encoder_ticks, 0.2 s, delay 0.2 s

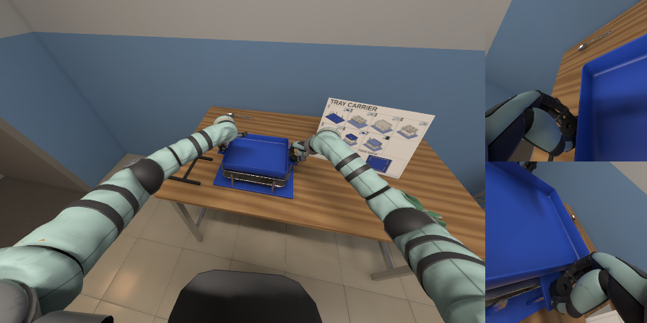R joints 47 34 -31 77 65 -74 28, 608 -185 126, 1 0 -100, 91 41 0, 23, tips 13 23 104, 18 59 105, 4 57 104. L joints 67 21 -53 56 53 -94 106, 651 138 129, 0 0 -100, -85 -53 0, 21, tips 9 -24 104, 19 -59 105, 3 -57 104. Torso joints 300. Base. Head 4 44. Camera 112 4 647, 66 5 -75, 7 -100 -1
2580,2433,1699,2928,2788,1206,2365,23,13,23,104,18,59,105,4,57,104,2805,2293,1447,2689,2648,978,3253,21,9,-24,104,19,-59,105,3,-57,104,300,0,0,2048,2094,2549

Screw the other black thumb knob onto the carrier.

2577,2415,1696,2952,2705,1154,2540,7,17,53,91,17,37,97,4,47,101,2801,2336,1422,2728,2670,1064,3127,7,15,-43,97,18,-48,102,3,-52,103,299,0,0,2048,2092,2549
